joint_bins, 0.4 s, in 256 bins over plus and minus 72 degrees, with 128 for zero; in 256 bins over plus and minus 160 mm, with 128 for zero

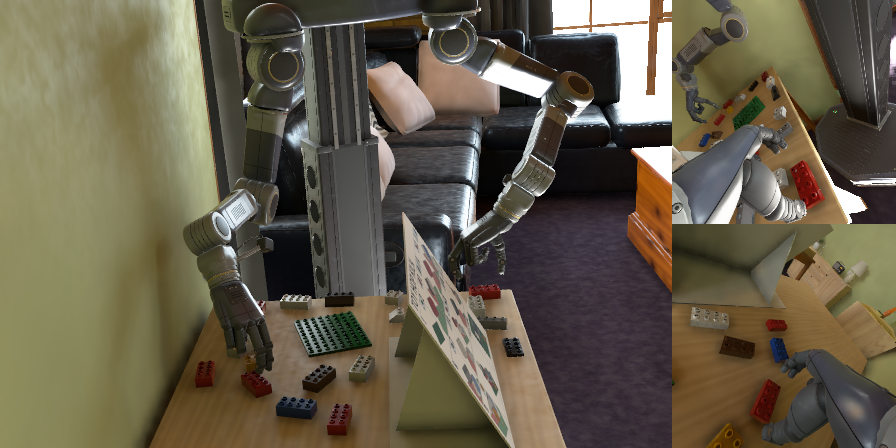R joints 92 16 -57 84 40 -66 -47, 421 -424 66, 0 0 -100, 99 12 0, 76, tips 15 1 125, 24 92 125, 6 92 125, -10 40 66, -22 39 59. L joints 64 57 -121 95 92 -56 -84, 302 128 65, 0 0 -100, 37 93 0, 76, tips 15 -1 124, 24 -92 125, 6 -93 125, -10 -40 66, -22 -39 59. Torso joints 650. Base. Camera 1775 -781 777, -88 35 -32, 39 92 -8

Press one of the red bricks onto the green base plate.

127 128 128 125 129 131 126 201 128 128 128 128 128 128 128 128 128 128 128 128 128 128 128 128 127 127 126 128 128 126 202 128 128 128 128 128 128 128 128 128 128 128 128 128 128 128 128 128 128 128
